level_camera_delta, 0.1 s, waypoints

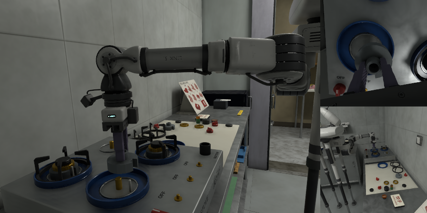R -105 197 478, -1 100 0, 6 0 100, 27. Base. Camera 372, -1 18 98, 100 5 0

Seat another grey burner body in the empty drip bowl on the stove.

R490510483499501500473 B500501500
